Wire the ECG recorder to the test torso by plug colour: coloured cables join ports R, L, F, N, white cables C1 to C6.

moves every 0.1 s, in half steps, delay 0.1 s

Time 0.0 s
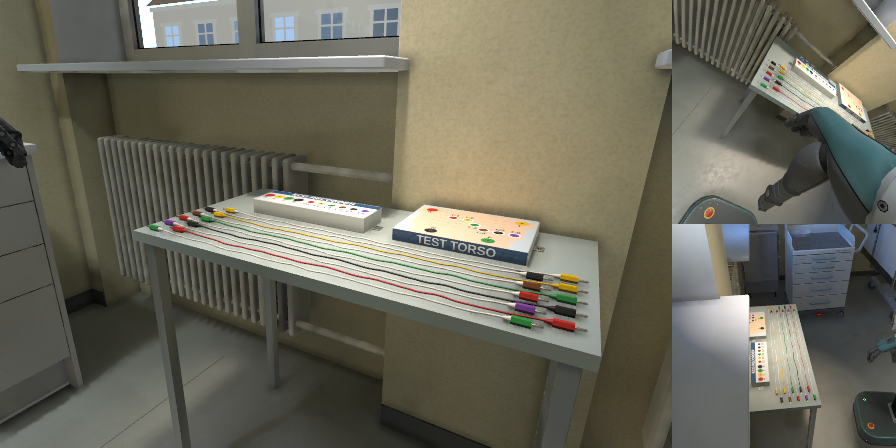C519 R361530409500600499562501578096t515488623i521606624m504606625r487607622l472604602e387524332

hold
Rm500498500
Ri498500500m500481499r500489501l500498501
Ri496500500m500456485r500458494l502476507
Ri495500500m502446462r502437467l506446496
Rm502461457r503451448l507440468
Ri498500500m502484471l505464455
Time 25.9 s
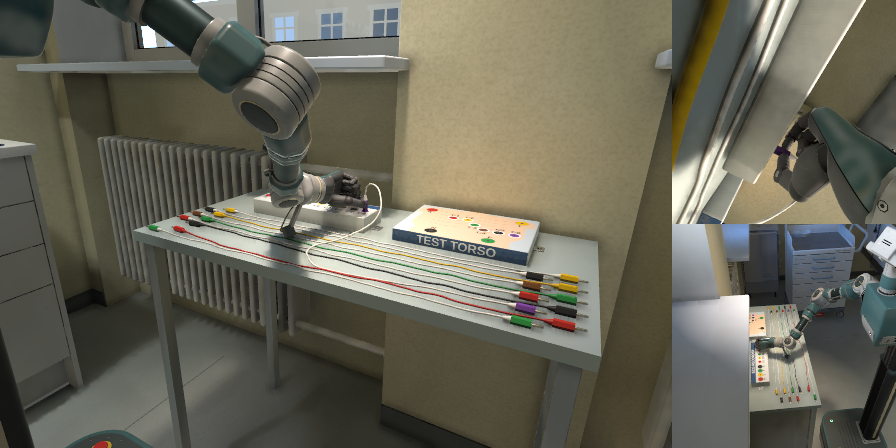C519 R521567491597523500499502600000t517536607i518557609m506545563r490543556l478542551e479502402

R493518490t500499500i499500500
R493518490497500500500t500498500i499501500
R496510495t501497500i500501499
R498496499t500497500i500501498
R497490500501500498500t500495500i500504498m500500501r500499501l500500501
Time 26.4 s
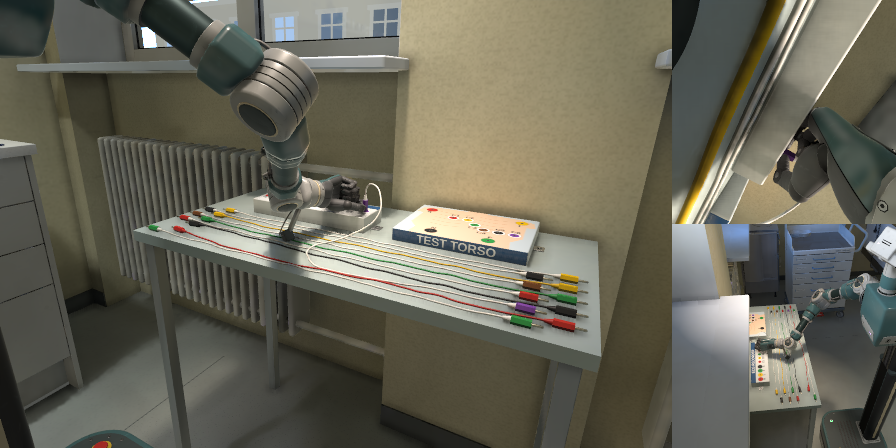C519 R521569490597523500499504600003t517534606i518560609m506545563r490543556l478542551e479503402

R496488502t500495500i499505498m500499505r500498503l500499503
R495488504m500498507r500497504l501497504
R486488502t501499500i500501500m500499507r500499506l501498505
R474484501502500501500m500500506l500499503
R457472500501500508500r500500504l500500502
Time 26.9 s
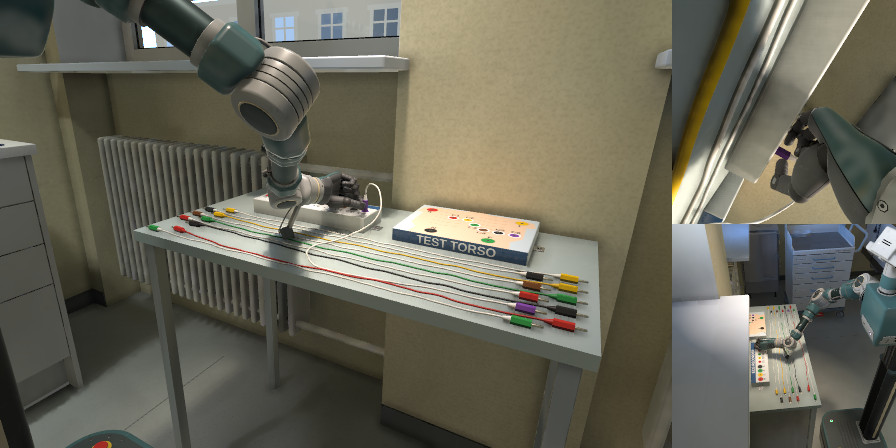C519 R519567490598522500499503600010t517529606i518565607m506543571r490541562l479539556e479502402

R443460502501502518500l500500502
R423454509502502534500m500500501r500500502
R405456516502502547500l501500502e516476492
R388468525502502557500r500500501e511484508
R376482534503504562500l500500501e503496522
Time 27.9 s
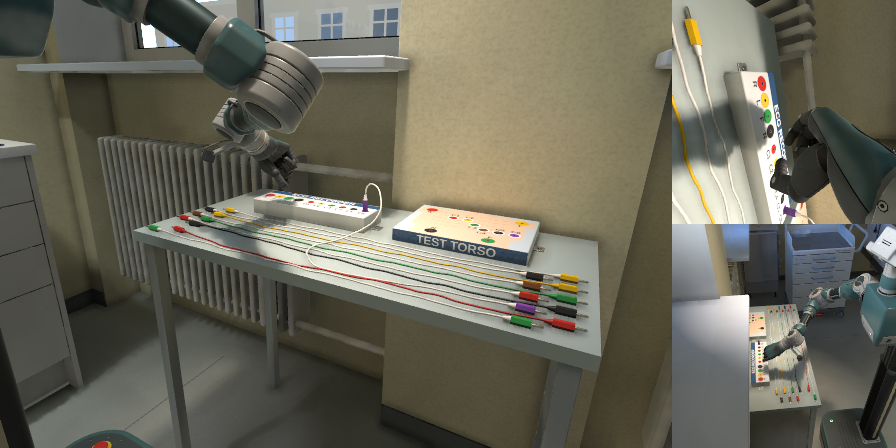C519 R466562504547588499504499600010t518529606i518565608m506543574r490540566l478539559e478503409

R362522546503502572500e469532537
R368524545503504568500e465534533
R376526544504504564500
R395534536502502554500
R417542527502502544500
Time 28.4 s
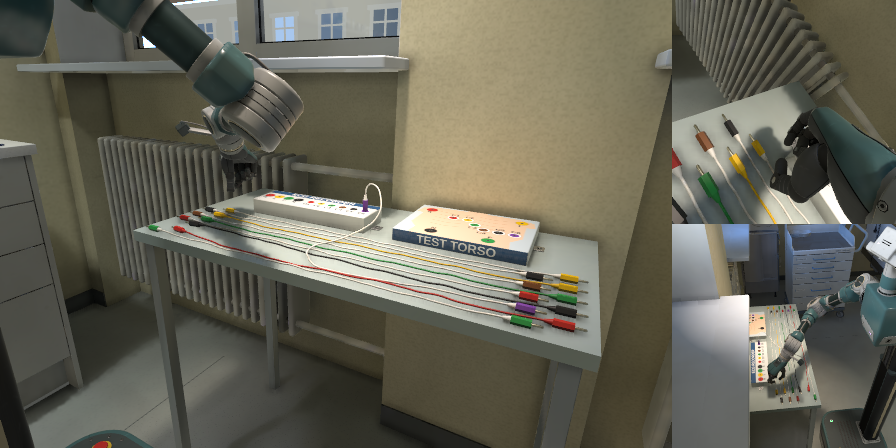C519 R431569516490599501507500600010t518529606i518565608m506543574r490540566l478539559e469512418

R443542519503502530500
R463540509501500518500
R479530504501500508500
R489520502501500506500
R493510502
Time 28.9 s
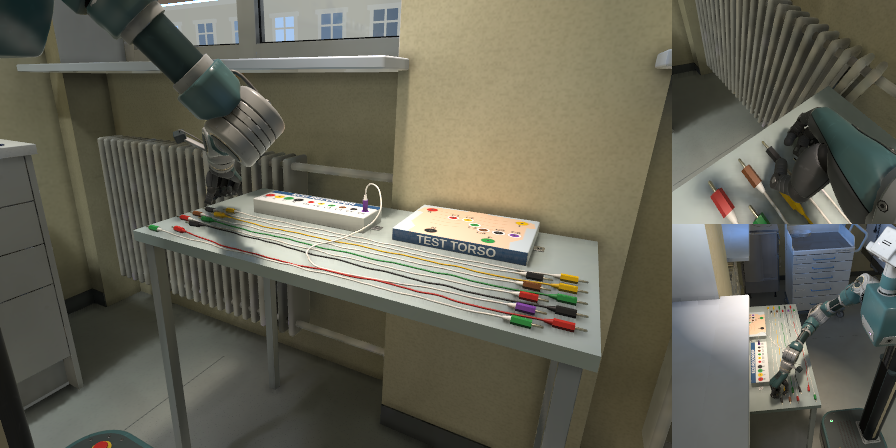C519 R419578520470595502508501600010t518529606i518565608m506543574r490540566l478539559e463516420

hold
hold
hold
R497500498
R496504495501502498500
R496508495501504498500
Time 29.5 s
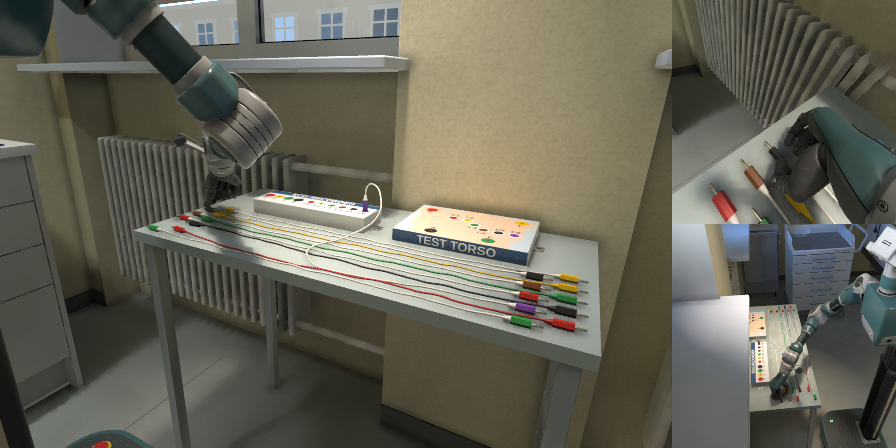C519 R419579520469595502507500600010t518529606i518565608m506543574r490540566l478539559e463516420

R496510495
R496510495500502500500
R498510496
R497510498
R497508500
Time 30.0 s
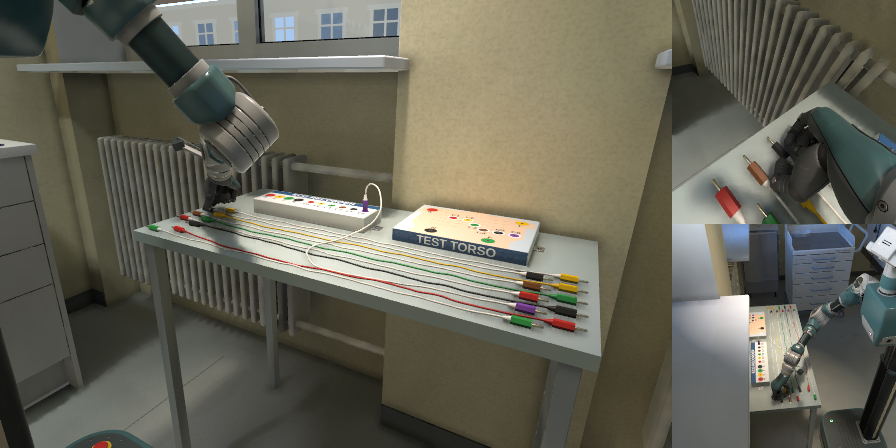C519 R418581519470595503510500600010t518529606i518565608m506543574r490540566l478539559e462518419

R497508500
R498506499
R498504499
R498504499
hold
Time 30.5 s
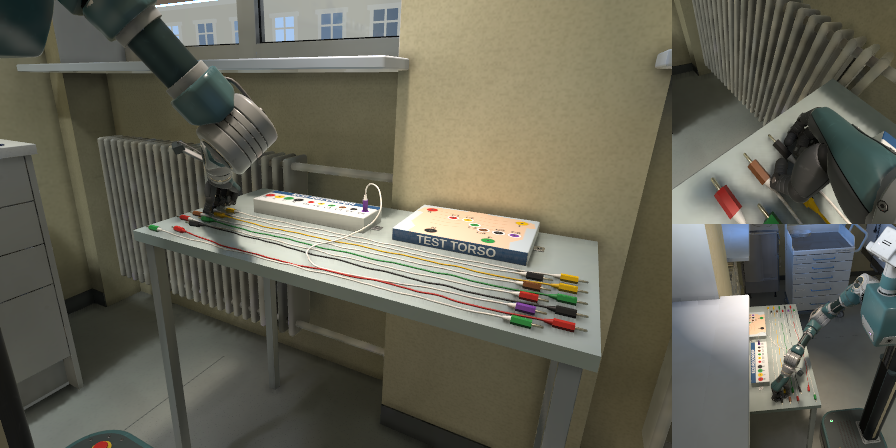C519 R418583519469595503510500600010t518529606i518565608m506543574r490540566l478539559e461518419

R498504499
hold
R496504499
R496502499
R497504500
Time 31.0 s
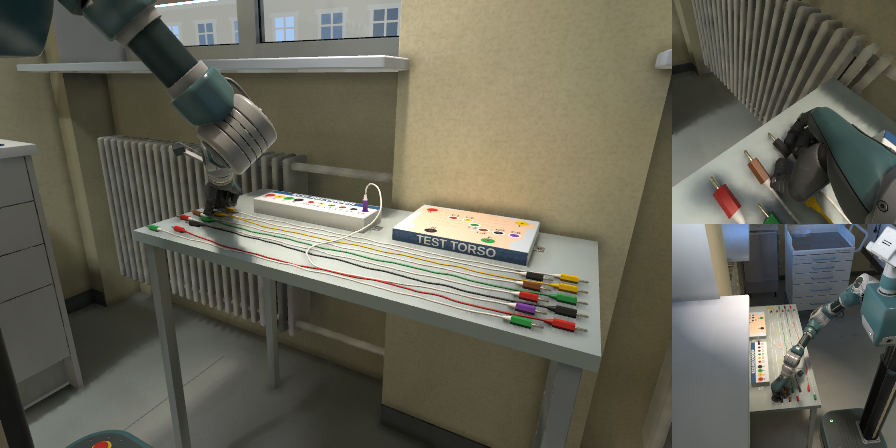C519 R418584519469595503510500600009t518530606i518565608m506543574r490540566l478539559e461519419

R498500499
hold
Rt499499501
hold
hold
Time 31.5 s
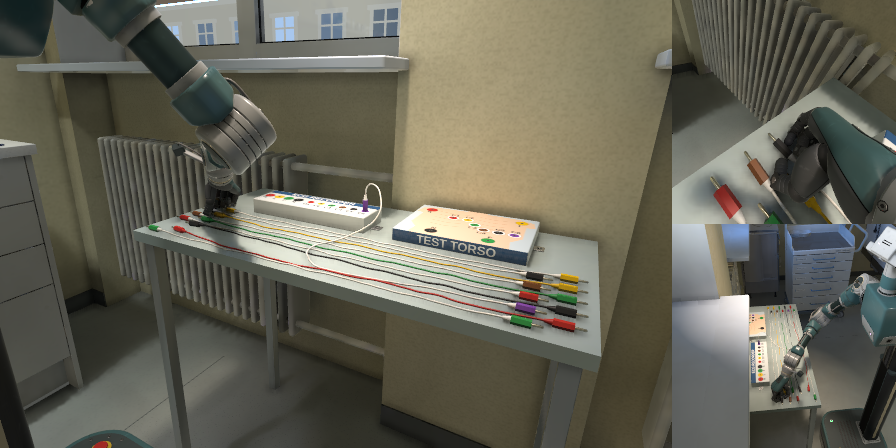C519 R418584519469595503510500600010t518530606i518565608m506543574r490540566l478539559e461519419

hold
hold
R498500499t499503500i500496500
Rt500505500
Ri501495500
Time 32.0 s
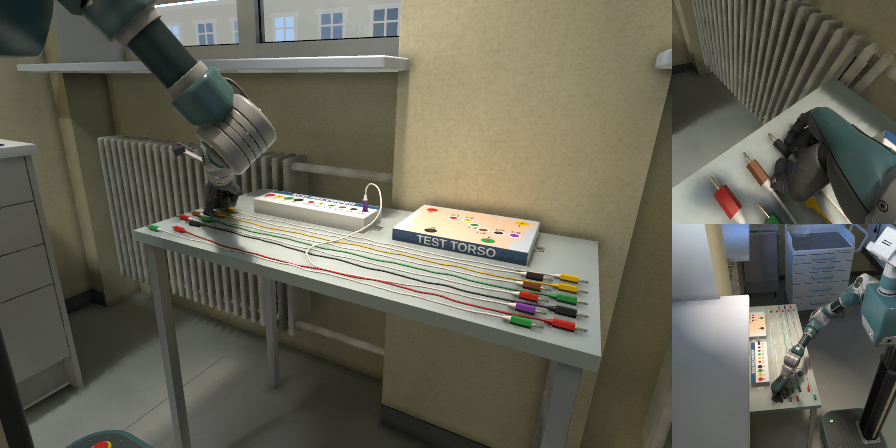C519 R418584519470595503510500600007t517531606i518563608m506543574r490540566l478539559e461519419

Ri501495500
Rt500498499i500499499
Rt501506496i501493495m500500498r500500498l501501499
Rt501513493i502487492m500500497r500500497l501500497
Rt502517491i503485491m500500497l501500497
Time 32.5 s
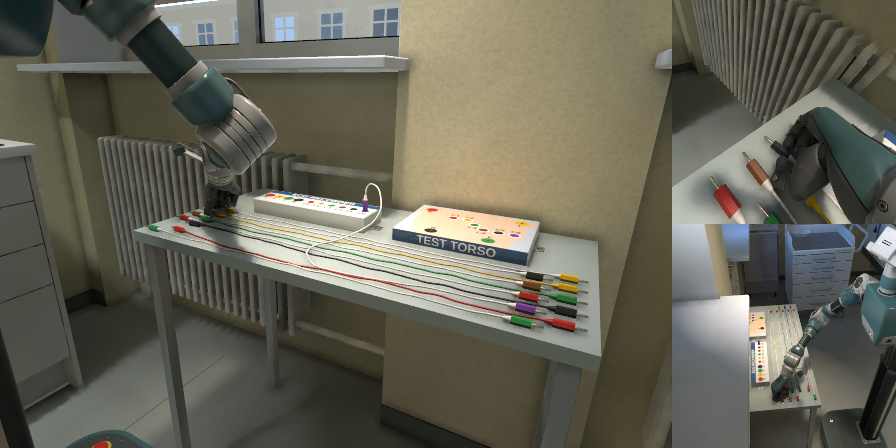C519 R418584519470595503510500600001t518534605i519558606m506543573r490540565l479539559e461519419

Rt502514493i503488493m500500497r500500497
Rt501511495i502489495m500500497r500500497l501500498
Rt500507497i501493497m500500497r500500497l500500498
Rt501508496i502491496m500500497r500500497l500500498
Rt501510495i502489495m500500497r500500497l500500498
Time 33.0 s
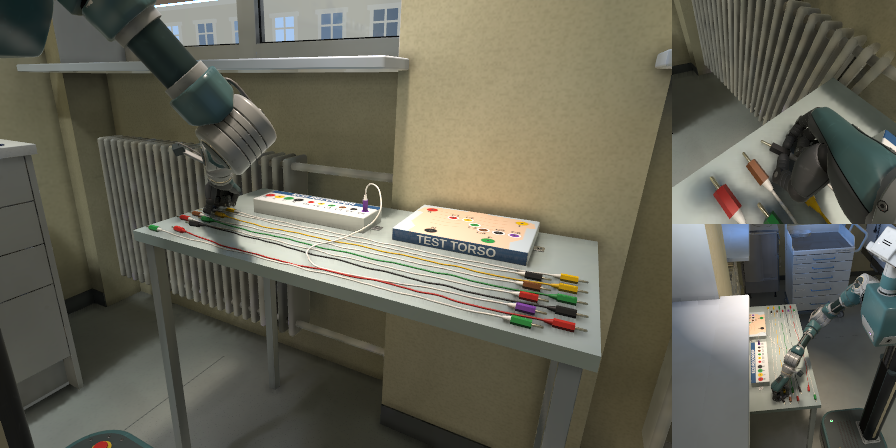C519 R418584519470595503510500600000t518535605i518558607m507543568r491540560l479539555e461519419

Rt502512494i503488494m500500497l500501498
Rt502514492i503486492r499501498
Rt502516490i500485490m500501498l500501499
R498500499t503517490l500501499
R500494497m500501499r500501499
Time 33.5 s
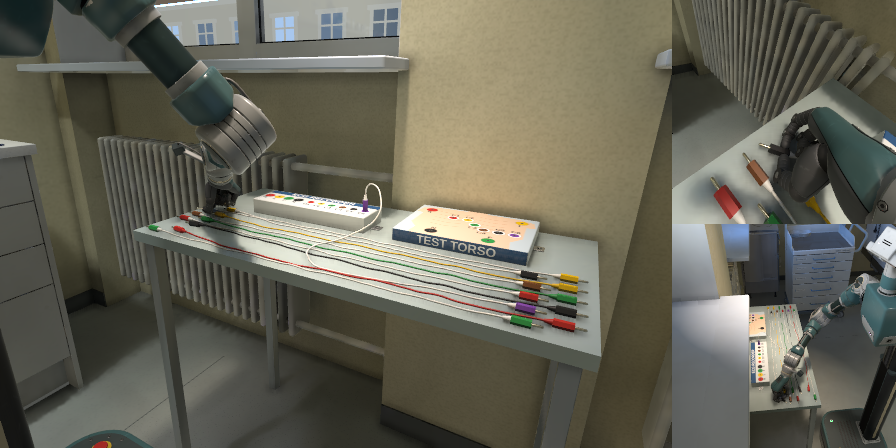C519 R418584519469595503510500600000t517536605i519558607m507544564r490541557l479540552e461519419

R505486496500502497500t503516491m500501499l500501499
R516472499499504494500t503511494i502489493r500501499
R533460503497510485500t502507497i501493496m500501499r500501499l500501499
R560448508492516471500t502506497r500501499
R583444513486522459500r500501499
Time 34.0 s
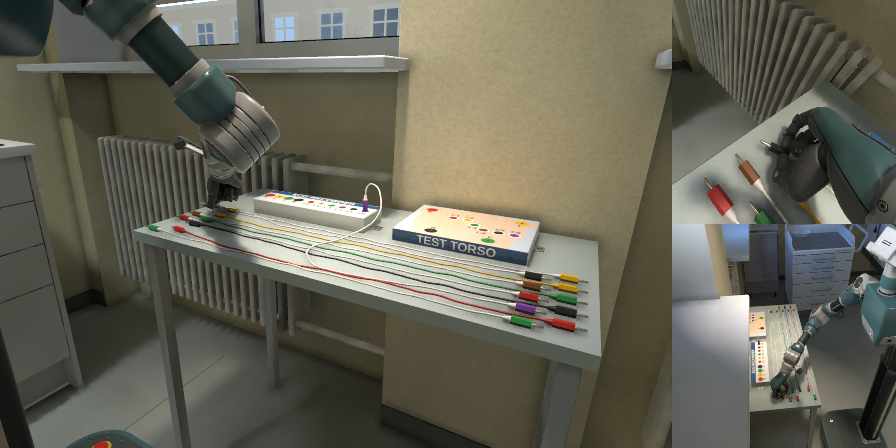C519 R424578519476597503514501599001t518535605i520558607m507545562r490542556l478542551e463517418

R611444519481530445500t502508496
R626446523480534437500t501510495i501491495e510468563
R634448522478536433500t502512494i502489494m500500501
R637454512478530433500t502514492i502487492
R634462492478520433500t502515491i502486491
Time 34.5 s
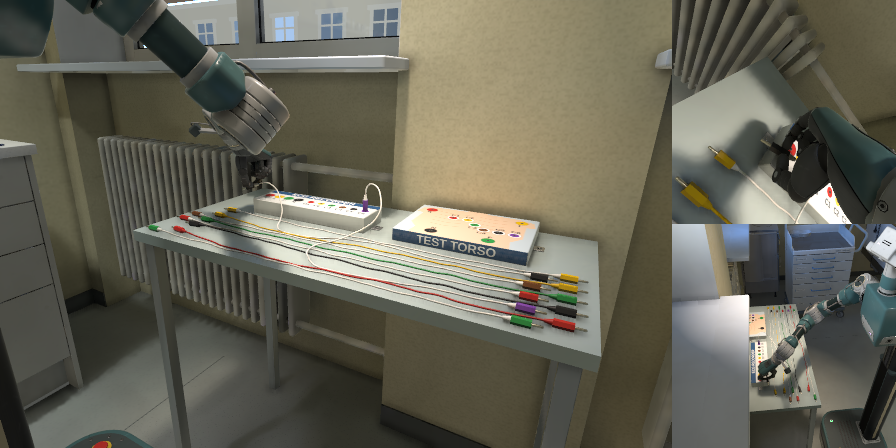C519 R455565523523596486541503591001t518536606i520558608m506546562r490543555l478542550e465510431

R633472468479510436500t502516490i500484489e526468509
R629480443480496440500e541468476
R625488425480486444500t503516491e551470446
R621496411479480449500t503511494i501488493m500500499e552472429
R614500411479480451500t502507497i500493496r500501499e547472425
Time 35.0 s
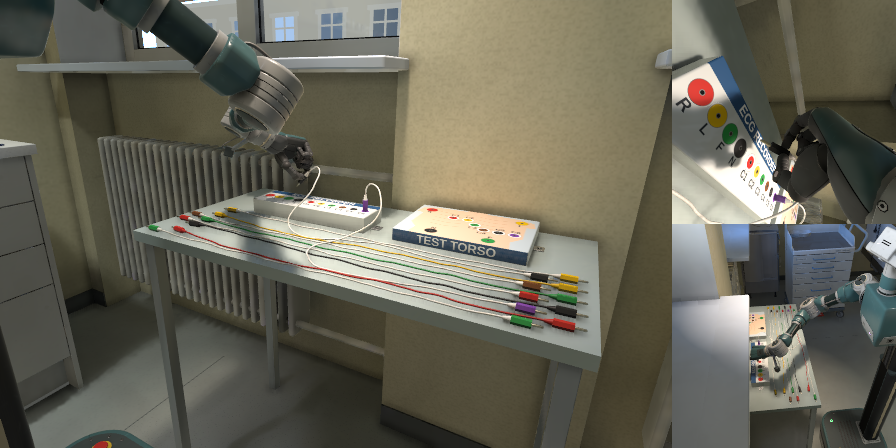C519 R490558510567569472541497591001t518536606i519558607m506546563r490543555l478542550e475502424

R603506420481480455500t502506497r500501500e537474432
R586512437485482463500i501494496
R566516457489486474500
R543516473493492482500
R525514487496496489500
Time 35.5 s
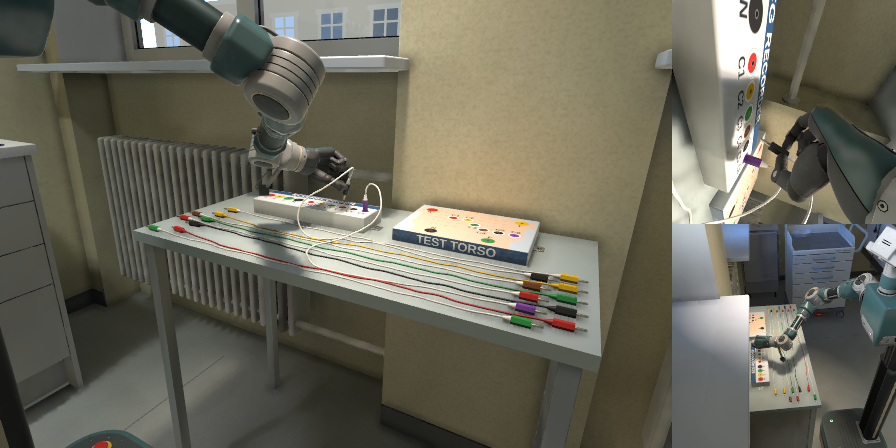C519 R513559494588541477526499597001t520535606i519557607m507546562r490544555l478542550e481498411

R512510494
R503504500498498499500
R498500499
hold
hold
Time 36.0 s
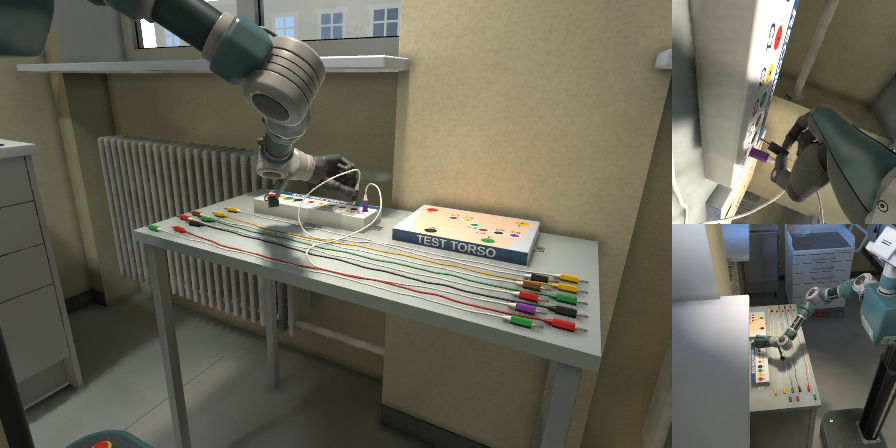C519 R516561493590538478524500597001t520535606i519557607m507546562r490544555l478542550e481498411

hold
hold
hold
Rt499507496i501494497m500500501
hold
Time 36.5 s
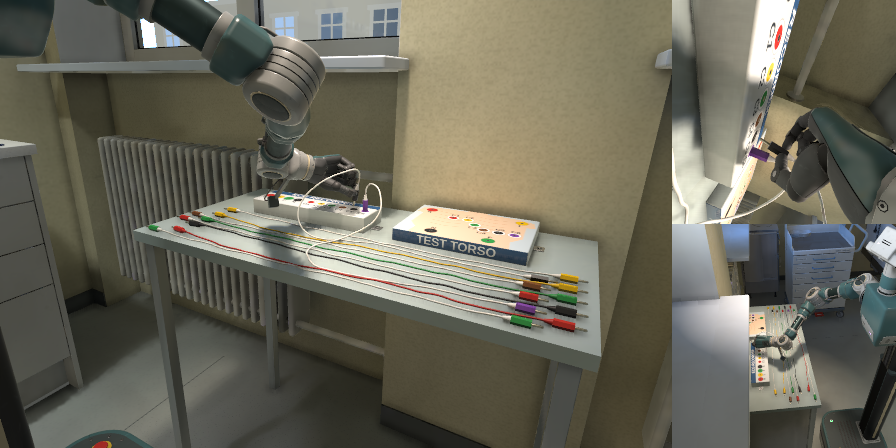C519 R516561493590538477524500597001t520535606i519557607m507546562r490544555l478542550e481498411

hold
hold
hold
hold
hold
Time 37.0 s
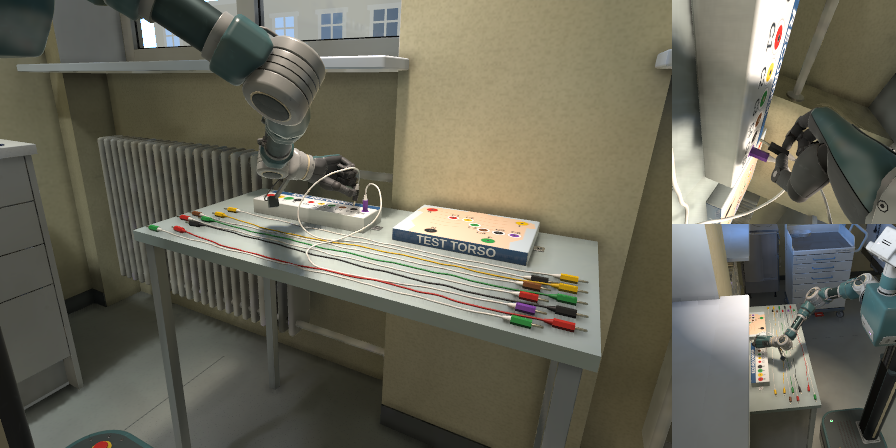C519 R516561493590538477524500597001t519535606i518557607m506546563r490544555l478542550e481498411

R496500502495500494500
R492500504491500488500
R490502507488500483500
R491502506487500480500
R492504504489500484500
R494506501493500490500
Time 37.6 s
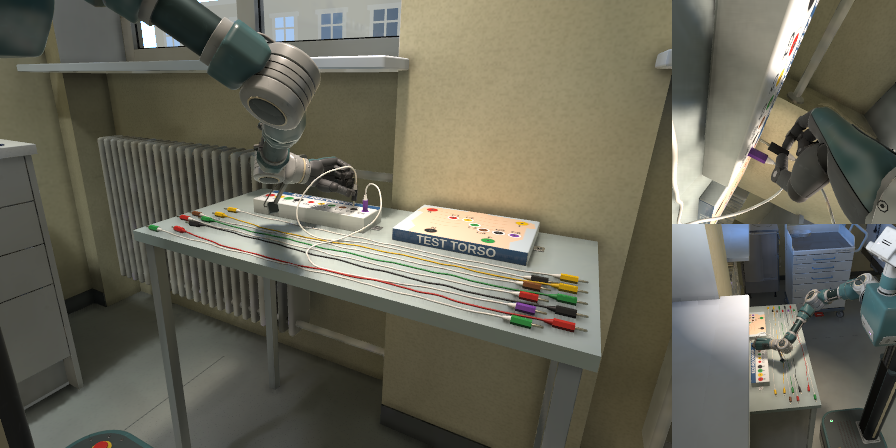C519 R515561494593527475525505597001t519535606i518557607m506546563r490544555l478542550e479501415

R497508500
R498510499498500499500
R498510499
R496508499
hold
